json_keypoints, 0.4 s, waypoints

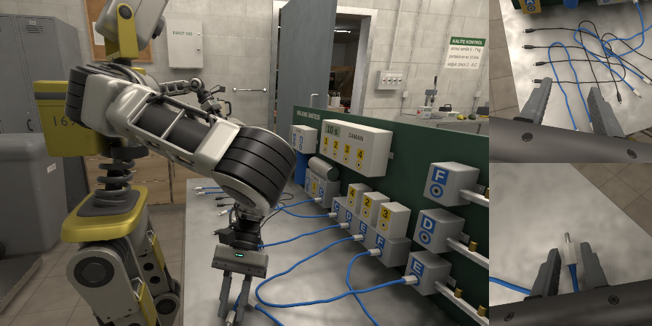R 257 -307 17, -31 -60 -74, -89 46 0, 26. L 337 406 286, 53 -24 -81, -41 -91 0, 46. Base. Camera 198 -696 445, 20 94 -29, 98 -20 1
{"right": {"points": [294.4, -234.5, 105.4, 277.6, -317.1, 17.0, 236.4, -295.9, 17.1]}, "left": {"points": [273.5, 434.9, 383.8, 323.5, 375.5, 286.4, 350.9, 435.9, 286.3]}, "base": [0.0, 0.0, 0.000]}

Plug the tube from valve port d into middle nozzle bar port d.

{"right": {"points": [294.6, -235.4, 104.5, 265.6, -311.8, 16.1, 247.6, -302.4, 16.2]}, "base": [-0.1, 0.0, 0.000]}
